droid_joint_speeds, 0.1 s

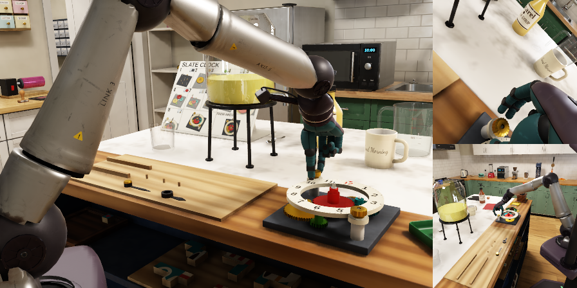R joints -15 31 2 81 29 40 -52, 603 239 74, -1 -2 -100, 63 78 -2, 37, tips 15 21 125, 24 73 126, 7 73 125, -10 40 66, -21 39 59. Torso joints 614. Base. Camera 187 -543 359, 24 94 -25, 97 -26 -3

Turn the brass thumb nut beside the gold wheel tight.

[0.28, 0.67, 0.46, -1.06, -0.27, 1.50, -1.35, 0.62, 0.000, 0.000, 0.000, 0.000, 0.000, 0.000, 0.000, 0.000, 0.000, 0.000, 0.000, 0.000, 0.000, 0.000, 0.000, 0.000, 0.000, 0.000, 0.00]
